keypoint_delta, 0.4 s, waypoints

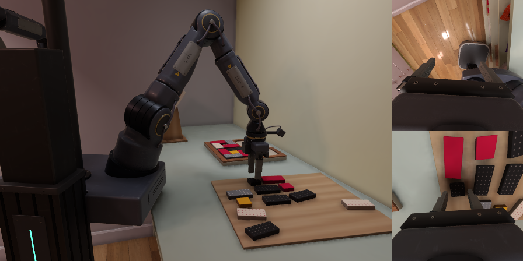R 204 387 910, 0 100 0, 20 0 -98, 48. L -589 123 1153, 0 100 0, 99 0 -14, 110. Base. Camera 436, 0 25 97, 100 1 0

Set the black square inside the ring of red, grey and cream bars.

R500516500 L500500500 B500500500
